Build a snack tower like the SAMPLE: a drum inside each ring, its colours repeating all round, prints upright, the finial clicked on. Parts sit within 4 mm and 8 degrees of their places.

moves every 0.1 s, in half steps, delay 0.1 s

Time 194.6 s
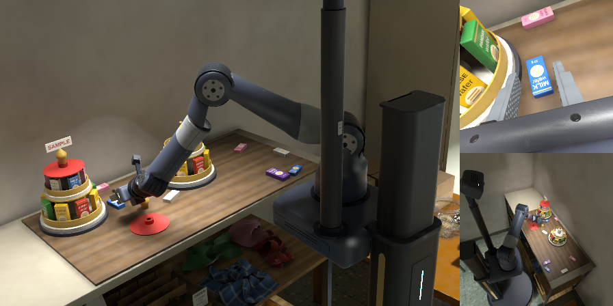C524 R401703642440550563573501568040e484603601

hold
hold
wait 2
R501506502
R501514504
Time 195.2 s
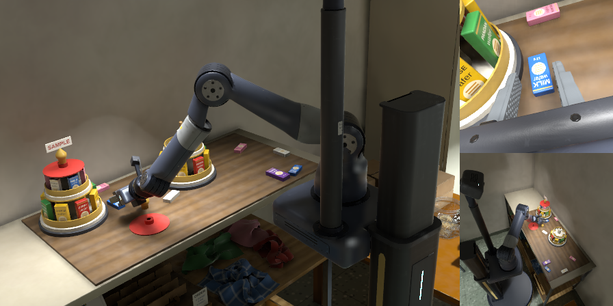C524 R400704641439550561570500571040e484604602

R501522504
R501524502499498502500
R500520500
R502512499500500500500
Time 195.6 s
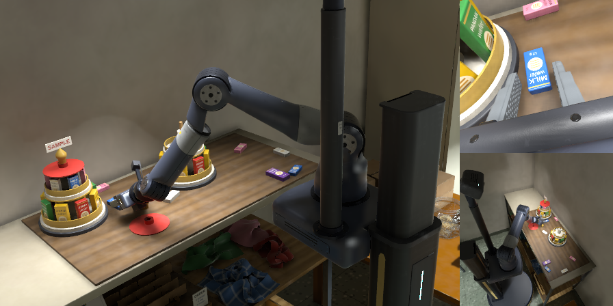C524 R400708642438550561570500571040e482607603

R502504499
hold
hold
R502498501500500500483
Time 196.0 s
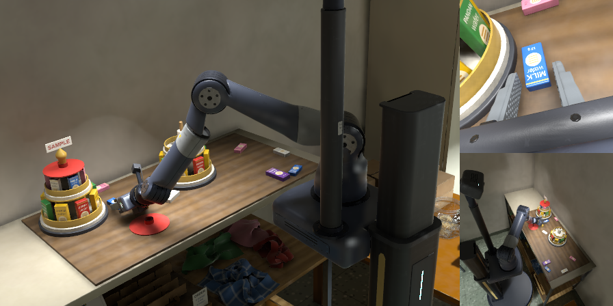C524 R400710642438550561570500571040e482609603

hold
hold
hold
R502496499
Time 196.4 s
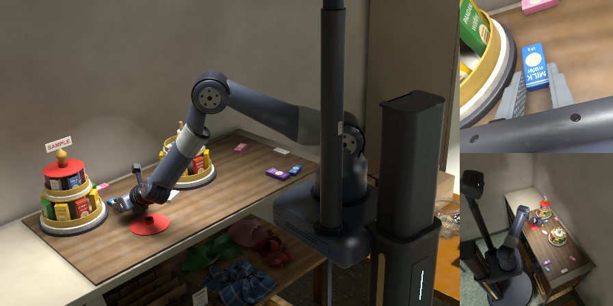C524 R400710642438550561570500571027e482609603

R504486501499502502500
R504472501495504503495
R506452506487516509500
R510436514476528516500
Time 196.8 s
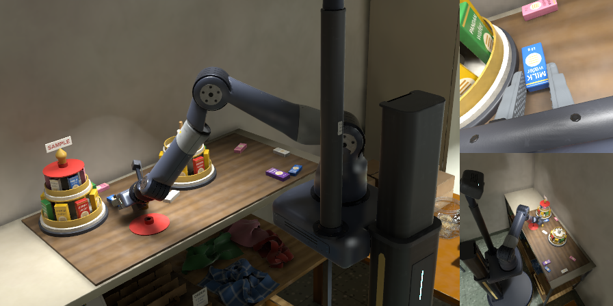C524 R400706642439551561572503569027e483607603

R516430522465540525500
R520432529460550529500
R525436533459554531500
R529438536458554533500
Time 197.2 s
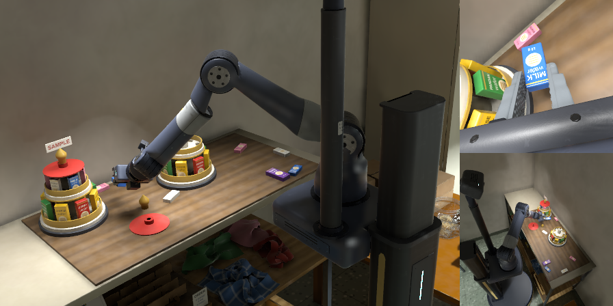C524 R404692648449557565586534538027e488596604

R531442541460554536500
R533446542462554536500
R537450545462554536500
R538454545464554537500
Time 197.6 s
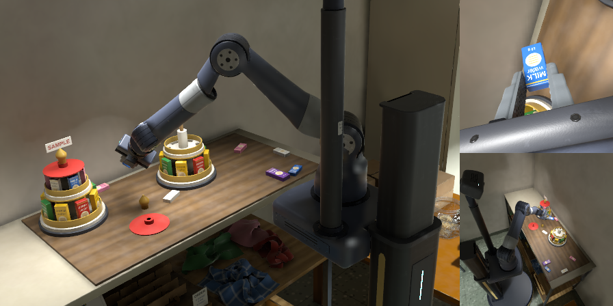C524 R410679657460564565578561488027e496586607

R542456546465554538500
R544458547465554538500
R545462550465554539500
R547464550467554540500
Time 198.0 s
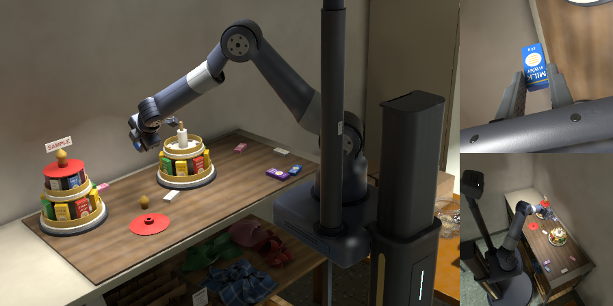C524 R419670667467571562544570443027e504579612

R549466551467556540500
R549470551467554540500
R549476551469552541500
R551480553469554541500
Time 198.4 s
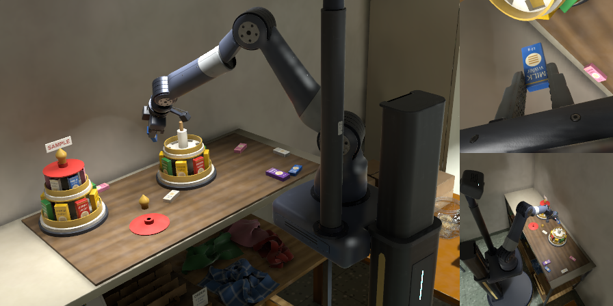C524 R429664678469576557493558419027e512573618

R553486554471556541500
R553494554471554541500
R548506548471552541500
R542518540474548538500
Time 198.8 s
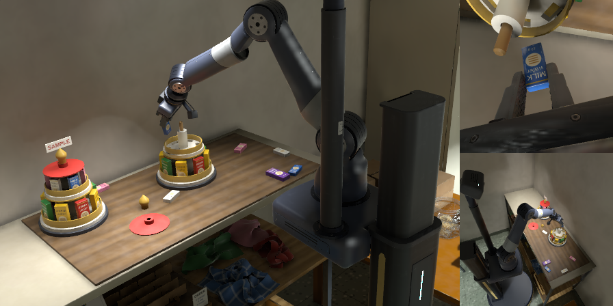C524 R440662690467579552445528422027e520569623

R530520526481536528500
R517518514488524517500
R507510504495512509500
hold
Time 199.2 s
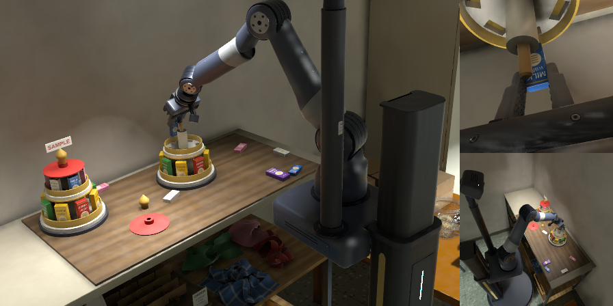C524 R445666695465579550424507436027e522569627

hold
hold
R502512501498496499500
R501524502
R499528504498496499500
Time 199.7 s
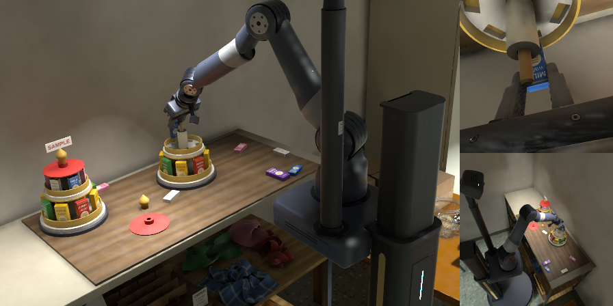C524 R445668695464579549424506435027e522570627

R497522503500498500500
R499516502
R502512499
R504506495
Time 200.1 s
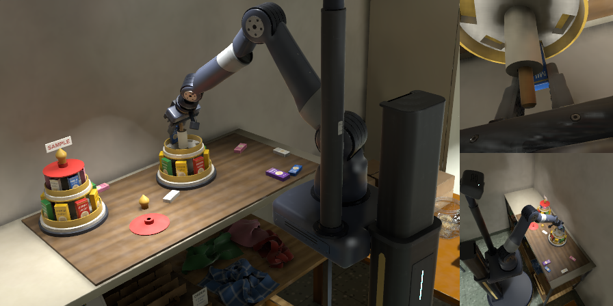C524 R444673696464579549425506434027e519572629

R504502493
R504502495496500499500
R502502499490500497500
R503504505485502495500
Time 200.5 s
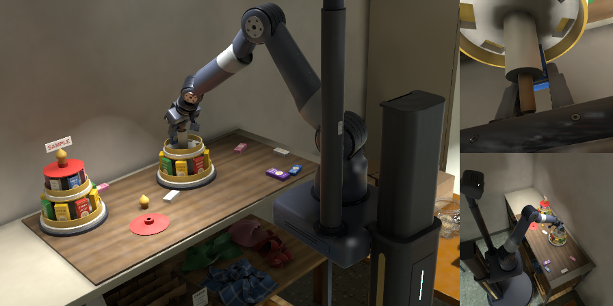C524 R444674695464580548425505434027e519572630

R502506507481502494500
R500504506485502495500
R500502506489500496500
hold
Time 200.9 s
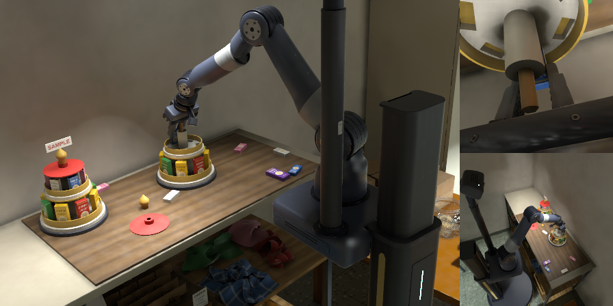C524 R444676697468586538424500435027e518574632

hold
hold
R502498501500500500515
hold
hold
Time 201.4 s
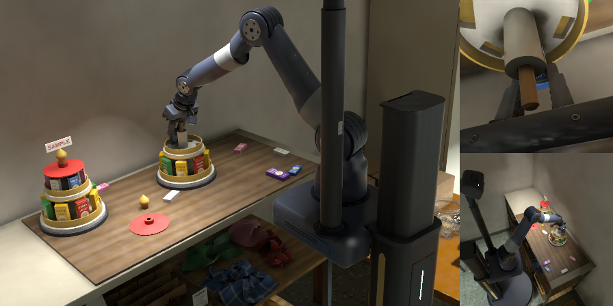C524 R444676697468587537424500435027e518575633

hold
hold
hold
R502492499
R502484499
